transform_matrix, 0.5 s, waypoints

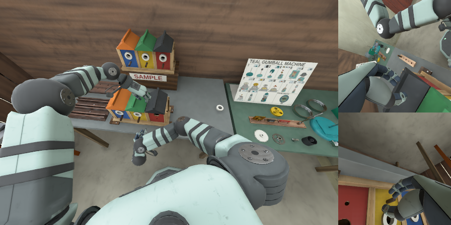R 438 27 841, 84 -55 -4, 33 55 -77, 24, tips 13 21 104, 20 58 105, 5 58 105, -8 33 55. L 525 -28 1038, 14 -10 -98, 58 82 0, 24, tips 13 -21 104, 20 -58 105, 5 -58 105, -9 -34 55. Base. Camera 118 -24 1517, 49 -19 -85, -35 -94 0
right matrix: -0.440 0.327 0.836 0.438 -0.628 0.554 -0.547 0.027 -0.642 -0.766 -0.038 0.841; gripper: 0.024; thumb: 0.013 0.021 0.104; index: 0.020 0.058 0.105; middle: 0.005 0.058 0.105; ring: -0.008 0.033 0.055
left matrix: -0.803 0.579 0.142 0.525 0.570 0.815 -0.105 -0.028 -0.177 -0.003 -0.984 1.038; gripper: 0.024; thumb: 0.013 -0.021 0.104; index: 0.020 -0.058 0.105; middle: 0.005 -0.058 0.105; ring: -0.009 -0.034 0.055
base: 0.000 0.000 0.000

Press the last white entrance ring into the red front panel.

right matrix: -0.473 0.344 0.811 0.432 -0.576 0.576 -0.580 0.007 -0.667 -0.741 -0.075 0.842; gripper: 0.032; thumb: 0.013 0.016 0.104; index: 0.020 0.063 0.105; middle: 0.005 0.063 0.105
left matrix: -0.826 0.544 0.147 0.524 0.535 0.839 -0.099 -0.047 -0.177 -0.003 -0.984 1.032; thumb: 0.013 -0.021 0.105; middle: 0.005 -0.058 0.106
base: -0.001 0.000 0.000
